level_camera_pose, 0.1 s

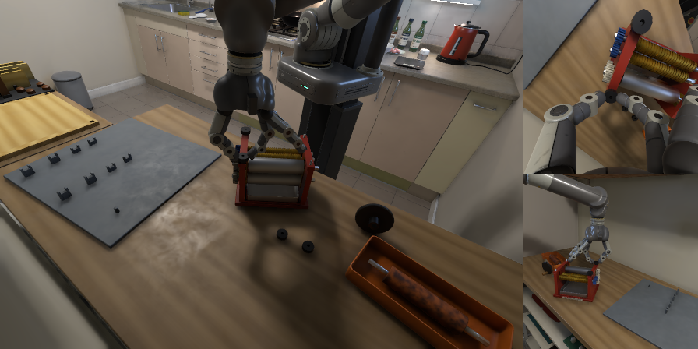R -20 318 450, 0 100 0, 96 0 29, 17, tips 0 -21 175, 30 125 157, 0 20 177, -30 126 155. Base. Camera 480, 4 65 76, 100 -7 0
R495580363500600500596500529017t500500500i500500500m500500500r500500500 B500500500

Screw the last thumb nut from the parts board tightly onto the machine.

R495580363500600500597500526002t500527488i500501499m500459477
